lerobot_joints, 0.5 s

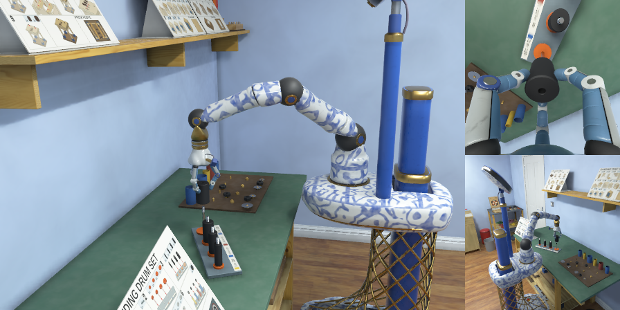R joints -46 50 -39 73 31 68 -14, 574 236 193, 0 0 -100, 94 34 0, 43, tips 0 -30 146, 26 14 145, -25 14 145. Torso joints 531. Base. Camera 43 1728 772, 26 -93 -28, -97 -26 -3
{"j1.pos": -46.5, "j2.pos": 49.6, "j3.pos": -38.7, "j4.pos": 72.9, "j5.pos": 30.8, "j6.pos": 67.8, "j7.pos": -13.8, "grip.pos": 30, "thumb_x.pos": 0.0, "thumb_y.pos": -30.1, "thumb_z.pos": 145.5, "index_x.pos": 25.7, "index_y.pos": 14.0, "index_z.pos": 145.5, "middle_x.pos": -24.8, "middle_y.pos": 14.3, "middle_z.pos": 145.0, "t1.pos": 531.0, "forward.pos": 0.0, "left.pos": 0.0, "turn_left.pos": 0.0}

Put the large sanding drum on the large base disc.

{"j1.pos": -45.8, "j2.pos": 50.9, "j3.pos": -37.6, "j4.pos": 73.2, "j5.pos": 31.7, "j6.pos": 66.4, "j7.pos": -14.4, "grip.pos": 20, "thumb_x.pos": 0.0, "thumb_y.pos": -11.1, "thumb_z.pos": 138.0, "index_x.pos": 3.1, "index_y.pos": -0.3, "index_z.pos": 133.5, "middle_x.pos": -2.4, "middle_y.pos": 2.0, "middle_z.pos": 133.3, "t1.pos": 531.1, "forward.pos": 0.0, "left.pos": 0.0, "turn_left.pos": 0.0}
